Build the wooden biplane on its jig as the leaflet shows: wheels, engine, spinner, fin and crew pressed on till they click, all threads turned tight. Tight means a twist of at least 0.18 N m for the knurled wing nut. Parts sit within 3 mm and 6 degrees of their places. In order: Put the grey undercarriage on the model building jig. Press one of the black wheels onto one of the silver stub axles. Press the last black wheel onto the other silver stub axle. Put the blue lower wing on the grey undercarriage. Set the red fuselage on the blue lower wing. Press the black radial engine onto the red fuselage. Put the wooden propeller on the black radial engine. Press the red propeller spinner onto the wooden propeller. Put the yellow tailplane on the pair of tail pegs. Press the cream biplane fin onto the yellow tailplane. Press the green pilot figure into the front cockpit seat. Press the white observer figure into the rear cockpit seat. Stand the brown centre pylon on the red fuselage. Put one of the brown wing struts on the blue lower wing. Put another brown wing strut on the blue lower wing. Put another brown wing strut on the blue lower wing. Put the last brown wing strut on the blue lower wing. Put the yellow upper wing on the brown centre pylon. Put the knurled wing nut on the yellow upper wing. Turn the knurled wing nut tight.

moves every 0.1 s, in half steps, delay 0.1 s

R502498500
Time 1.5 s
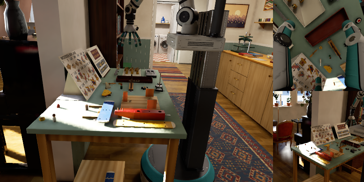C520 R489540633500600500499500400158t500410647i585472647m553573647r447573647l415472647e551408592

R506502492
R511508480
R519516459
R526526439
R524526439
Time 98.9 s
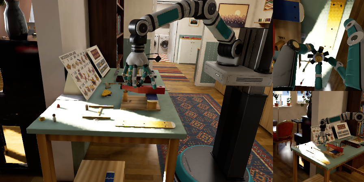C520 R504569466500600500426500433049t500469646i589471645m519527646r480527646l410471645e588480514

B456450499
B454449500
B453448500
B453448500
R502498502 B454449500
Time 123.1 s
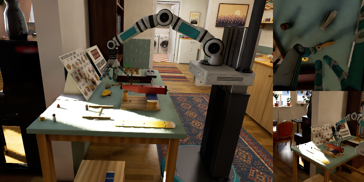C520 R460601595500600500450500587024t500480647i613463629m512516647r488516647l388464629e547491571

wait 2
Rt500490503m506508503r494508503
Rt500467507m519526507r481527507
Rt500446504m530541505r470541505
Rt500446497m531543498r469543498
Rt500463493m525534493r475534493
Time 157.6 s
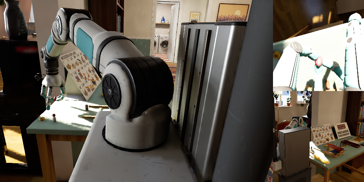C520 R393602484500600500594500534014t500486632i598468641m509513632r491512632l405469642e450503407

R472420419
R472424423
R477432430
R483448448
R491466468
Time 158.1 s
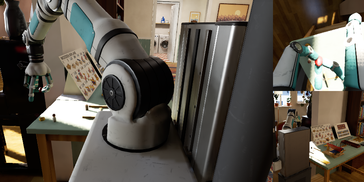C520 R385583464499600501594500534014t500486632i598468641m509513632r491512632l405469642e450482393

R496484484
hold
R502498498
hold
hold
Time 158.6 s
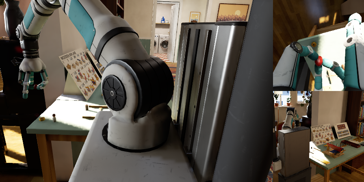C520 R384579459500600500594500534014t500486632i598468641m509513632r491512632l405469642e450479391

B494499500
B485498500
B474497500
B463496500
B454495500
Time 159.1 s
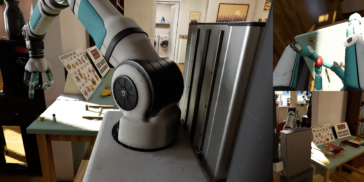C520 R392579460500600500594500534014t500486632i598468641m509513632r491512632l405469642e456479391

B447494500
B441493501
B437492501
Rt500502499m498497498r502498499l501501501 B434492500
B434492500
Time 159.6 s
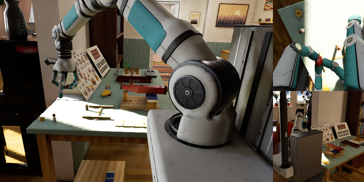C520 R423578464500600500594500534014t500486632i598468641m509513632r491512632l406469642e486479395

B436492500
B439493500
B444494500
B451494500
B459495500
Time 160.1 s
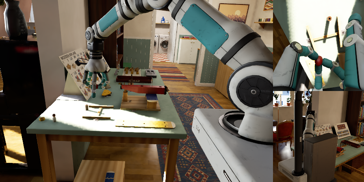C520 R456578468499600500594501534014t500486632i598468641m509512632r491512632l406470643e519479399

B468496501
B479497501
B490499500
B495499499
B491498500
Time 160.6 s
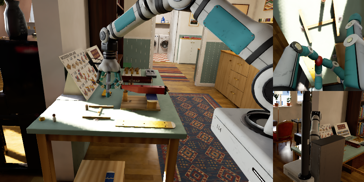C520 R469578470499600500594501534014t500486632i598468641m509512632r491512632l406470643e535479401

B481497500
R508494500500500500500 B471495500
B463493500
B456492500
B449491499
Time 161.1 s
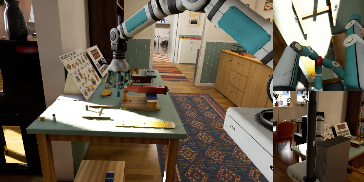C520 R483578472500600500594500534014t500486632i598468641m509512632r491512632l406470643e547479403

B443490499
B439489500
B436489500
B433488500
B432488499
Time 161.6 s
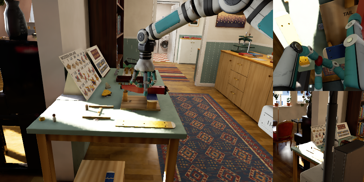C520 R515578478500600500594500534014t500486632i598468641m509512632r491512632l406470643e578479409

B433488499
B434488500
B437488500
B441489500
B447491500
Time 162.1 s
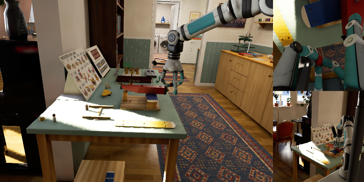C520 R551578485500600500594500534014t500486632i598468641m509512632r491512632l406470643e614479416

B453492499
B460493499
B467494500
B476495500
B485497500
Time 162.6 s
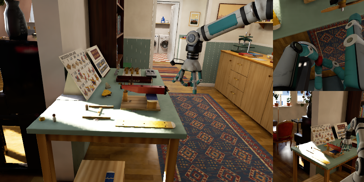C520 R574578489500600500594500534014t500486632i598468641m509512632r491512632l406470643e638479420

hold
hold
hold
hold
hold
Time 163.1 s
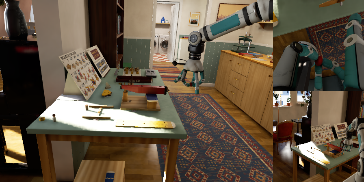C520 R576579490500600500594500534014t500486632i598468641m509512632r491512632l406470643e642479421

hold
Rm498498499r502497498
R502498498
hold
hold
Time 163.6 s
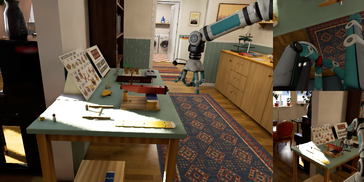C520 R576578490500600500594500534014t500486632i598468641m509512632r491512632l406470643e642479421

R500500502500500510500
R496504506500502520500
R492510514501502538500
R486514520501502554500
R489514524501504556500
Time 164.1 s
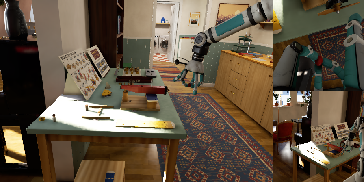C520 R574581492479598500592520533014t500486632i598469641m509512632r491512632l406470643e646477422

R490514522501504552500
R490516520501504550500
R490516520501504548500
R490516520499502548500
R488516520499502548500
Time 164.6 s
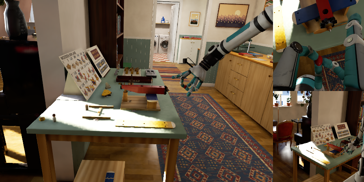C520 R569585498438578501575559530014t500486632i598469641m509512632r491512632l406470643e653476427

R486518520499502552500
R484518522499502558500
R483520526499504562500
R481522528499504566500
R479524528500502568500
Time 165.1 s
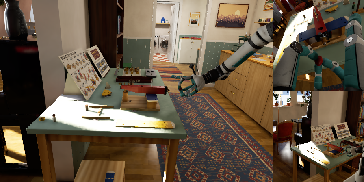C520 R563589505408538502537589527014t500486632i598469641m509512632r491512632l406470643e655490439

R477522525499502562500
R472516517501500548500
R470506507501500528500
R474500501500500512500
R486496498
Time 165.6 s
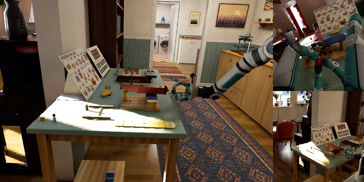C520 R556593511400498502499597526014t500486632i598469641m509512632r491512632l406470643e651519447

hold
hold
R498498496500502500500
R494498496500504500500
R492498498
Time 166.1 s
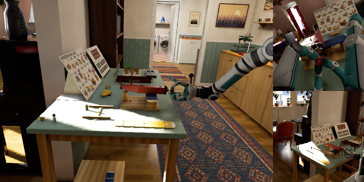C520 R554593510400498503499597526014t500486632i598469641m509512632r491512632l406470643e650520447

R492498498
R492498498
R492496498
hold
hold
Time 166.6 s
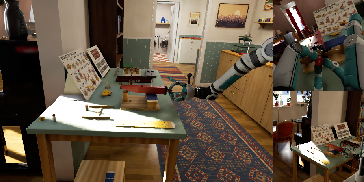C520 R551593510400498504499596526014t500486632i598469641m509512632r491512632l406470643e649521446

hold
hold
R498498498
R494498498
R492498498
hold
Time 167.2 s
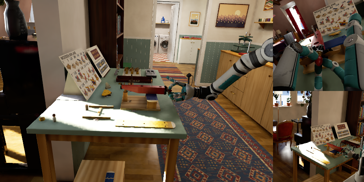C520 R550593510400498504499596526014t500486632i598469641m509512632r491512632l406470643e648521446

R496496498m498498498r501499499
R494498498
hold
hold
R500498498
R504498498
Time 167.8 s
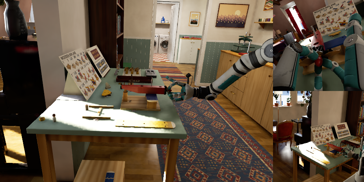C520 R550593511400498504499596526013t500485632i598469641m509512631r491511631l406470643e648522446

R506496498
R508496498
hold
hold
R504496498
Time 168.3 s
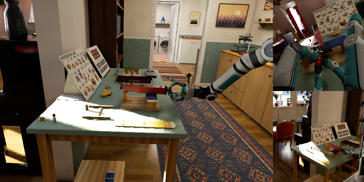C520 R551593510400498504499596526014t500485632i598469641m509512632r491512632l406470643e648521446

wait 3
R502498500t500507495i505498496m497495496r503495497l498499498
R500498500t500508494i504498497m496494495r504494496l498499499
R500498500t500502499i501499499m499498499r501498499l499500500
Rt500499500i500501500m500501500r500501500l501501501
Rt500498500i500501500m501501500r499502500l502501501
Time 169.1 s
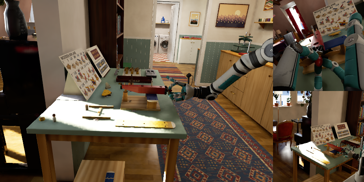C520 R550593511400498504499596526013t500486632i599468641m508512632r491511632l404469642e648522446

Rm501501500
Rt500499500m501501500r499502500
Rt500496500i504498497m502503500r498503500l499499499
Rt500493500i507497495m503505500r497504500l493497496
Ri511496492r498504501l488496492
Rt500498500i514495489l487496491
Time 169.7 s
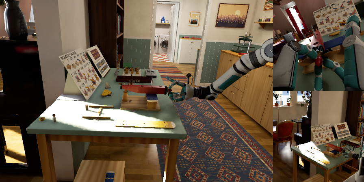C520 R550593511400498504499597526022t500480632i596469643m511515632r488515631l405469642e648522446

Rm501501501l489496491
R512496498i506498495l492497493
R524496497i504499497
R540498497i504499497l497499497
R552500495i504499496
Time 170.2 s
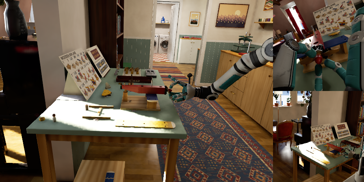C520 R553593511400498504499596526028t500478632i607465634m513518633r487517632l389464631e649520446

R546498495i504498496
R532498495
R516498496
Ri503499497
hold
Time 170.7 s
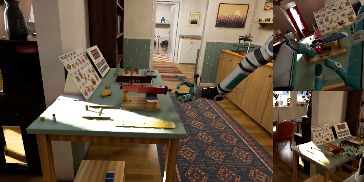C520 R562593510400498504499597526028t500478632i611464631m513518633r487517632l388464629e654517448

hold
hold
R500494482500500492500
R495490460498500482500
R488482432497500468500
R486478412497500456500
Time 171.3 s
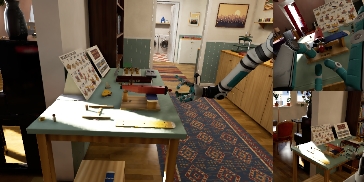C520 R562592507400504504505597526028t500478632i611464631m513518633r487517632l388464629e653511446

R484474400499500448500
R482476392497498444500
R480476390497498444500
R482476394497498446500
R482476398497500448500
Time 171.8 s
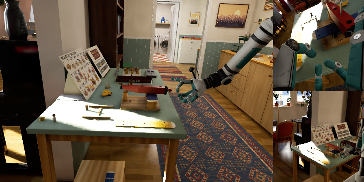C520 R557588480413549504548584524028t500478632i611464631m513518633r487517632l388464629e650478426

R486480416497500456500
R489484436497500464500
R491486446497500470500
R489486448499498472500
R491488446499498472500
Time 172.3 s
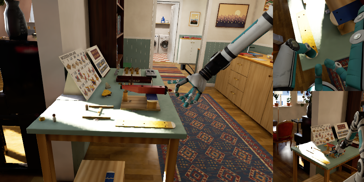C520 R554585459437578503576561522028t500478632i611464631m513518633r487517632l388464629e648465408

R491488444497500472500
R491488444497500472500
R491488444497500470500
R491488444499500470500
R486486432499500464500
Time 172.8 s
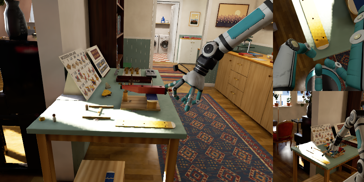C520 R552582443459591501589539523028t500478632i611464631m513518633r487517632l388464629e645463399

R482482410497500454500
R482482406497502452500
R488488430499502462500
R495492460499500476500
R500494484
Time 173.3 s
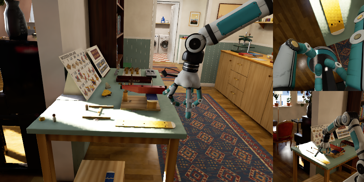C520 R548579423495600501598504522028t500478632i611464631m513518633r487517632l388464629e635467391

R502498496498500498500
hold
hold
hold
hold
R502500502
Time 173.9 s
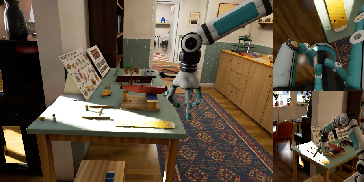C520 R548578421500600500598500522028t500478632i611464631m513518633r487517632l388464629e633468390

hold
hold
hold
B501499500
B503495500
B505489500
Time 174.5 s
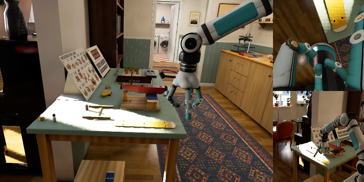C520 R548579421500600500598500522028t500478632i611464631m513518633r487517632l388464629e633468390

B509482500
B512475500
B515469500
B518464500
B521459500
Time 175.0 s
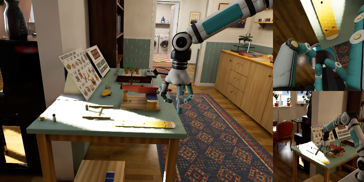C520 R542579434500600500598500522028t500478632i611464631m513518633r487517632l388464629e628469401

B523454500
B525450500
B527446500
B529443500
B530440501
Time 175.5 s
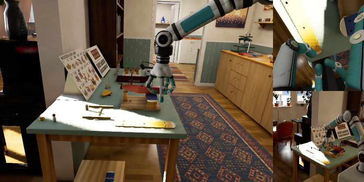C520 R528579461500600500598500522028t500478632i611464631m513518633r487517632l388464629e615468427

B531438501
B531436500
B532435500
B532436500
B532437500
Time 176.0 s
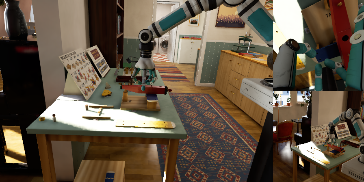C520 R511579495500600500598500522028t500478632i611464631m513518633r487517632l388464629e598468461

B531437500
B530439500
B529442500
B528445500
B526448500
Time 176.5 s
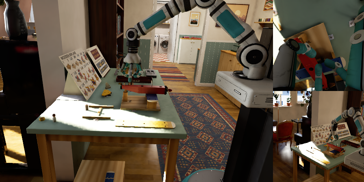C520 R495579528500600500598500522028t500478632i611464631m513518633r487517632l388464629e581468495

B523453500
B521458500
B519463500
B516468501
B513474501
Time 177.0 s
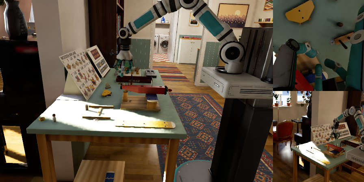C520 R483579552500600500598500522028t500478632i611464631m513518633r487517632l388464629e569468520

B510480500
B507486500
B503493500
hold
hold
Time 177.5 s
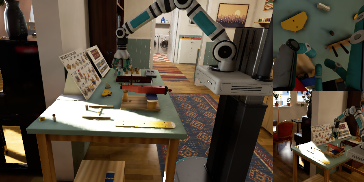C520 R479579560500600500598500522028t500478632i611464631m513518633r487517632l388464629e564468529

hold
hold
hold
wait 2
Rt500497502m502502502r498502502
Rt500483512m510514512r490514512
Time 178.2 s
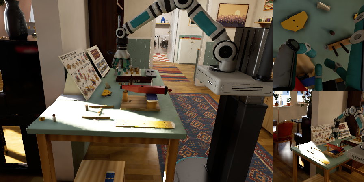C520 R479579559500600500598500522028t500478632i611464631m513518633r487517632l388464629e564468529

Rt500462517m524534517r475534517
Rt500445512m531543512r469543512
Rt500451502m528538502r472538502
Rt500470497m517524497r483523498
Rm509513497r490513497
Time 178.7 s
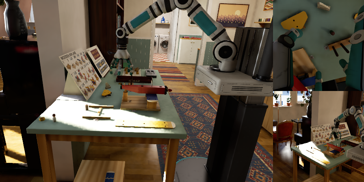C520 R479579559500600500598500522134t500423650i611464631m543560650r457560650l388464629e564468529

Rm504506498r496506498
hold
R500498500500494500500t500507500m498497500r502498500
R498498498500486500500t500511500m496494500r504494500
R494498492500472500500t500511500m495492500r506492500
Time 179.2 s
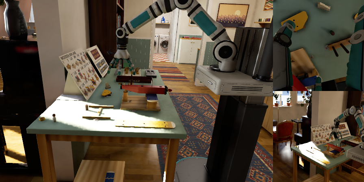C520 R479579560500600500597500524158t500412647i611464631m552572647r448572647l388464629e564468529

R488498488500454500500t500509499m494492499r506492499
R486498488500442500500t500506499m494492499r506492499
R484500488500438500500t500504500m494492500r506492500
R484498486500436500500t500504500m494492500r506492500
R482498484500436500500t500506500m494491500r506491500
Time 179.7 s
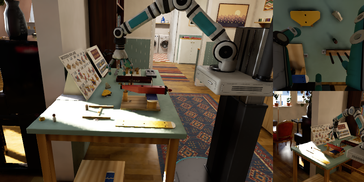C520 R475579557500600500578500563129t500427647i611464631m542559646r458559646l388464629e562470528

R482498486500436500500t500507500m493490500r507491500
R484500486500436500500t500508500m493490500r507490500
R484498486500436502500t500508500m493491500r507490500
R484498486498436502500t500508500m493491500r507490500
R482496486500436500500t500508500m493491500r507491500
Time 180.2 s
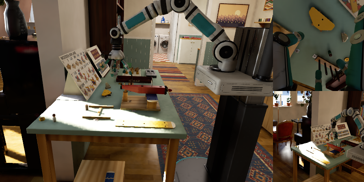C520 R470579553500600501527500596100t500437647i611464631m533545647r467545646l388464629e559473527

R482498486500436500500t500508500m494491500r506491500
R482498486500436500500t500509500m497496500r503496500
R484500486500436500500t500510500m497496500r503497500
R484504486500434500500t500510500
R484508486500434500500t500503499i501500499m497496499r503496499
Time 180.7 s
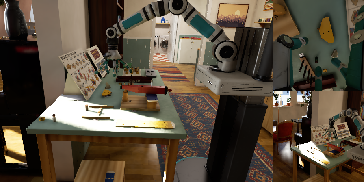C520 R464579549500600500467500594074t500451647i611464631m525535647r475535646l388464629e555476525

R482512486500436500500t500512497i499500501m493490497r507489497l501500502
R484520486500436500500t500503500i502500498m501500500r499500500l499500500
R484524488500436502500t500506499i502500498m498498499r501498499l501500502
R484530486500436502500t500497502i503499497m503505502r496505502l500500499
R482534486500436500500t500498501i504499496l500500499
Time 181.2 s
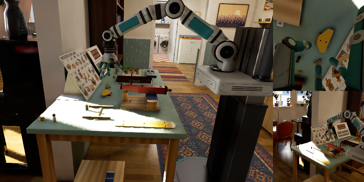C520 R459584545500600500418500557059t500461646i610464632m522530646r478530645l387463629e551481524

R484540486500436500500r498503501l499500499
R484542488500440500500i503499497
R486542488500446500500
R490540492500460500500
R496536496500480502500
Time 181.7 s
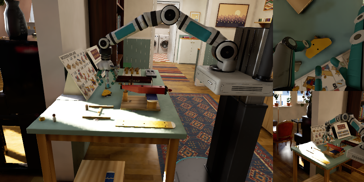C520 R454595541500600500400500503065t500459647i611464631m523533647r476533646l387464629e545490523

R500526498500492502500
hold
hold
R502498502
hold
